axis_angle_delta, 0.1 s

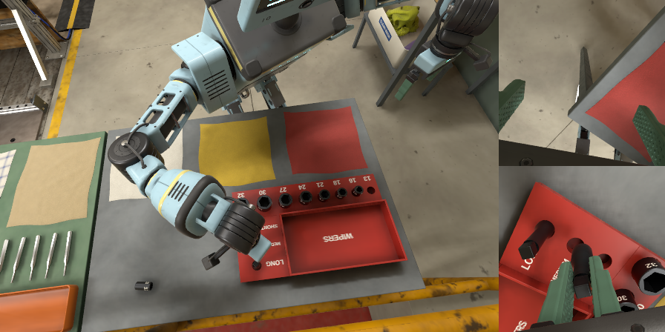R 561 -402 119, -1 1 -100, -95 -31 0, 17. L 478 223 202, 0 0 -100, 0 -100 0, 110. Base. Camera 655 -416 775, -37 18 -91, 55 84 -6

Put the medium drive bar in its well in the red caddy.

right position: 0.6 0.8 -1.4; rotation: 0.54 -0.80 -0.25 0.2; gripper: 1.4
left position: 0.0 0.0 0.0
base: 0.0 0.0 0.0
